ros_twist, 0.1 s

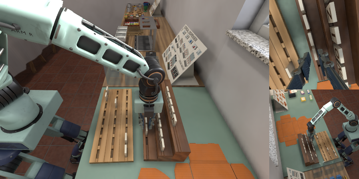R 551 5 87, 1 0 -100, 100 2 1, 22. Base. Camera 518 -292 580, -3 72 -69, 100 3 -2

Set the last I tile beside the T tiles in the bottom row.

twist: {linear: {x: -0.115, y: -0.116, z: 0.103}, angular: {x: -0.02, y: -0.01, z: 0.05}}
gripper: {position: 0.022}
cmd_vel: {linear: {x: 0.000, y: 0.000}, angular: {z: 0.00}}
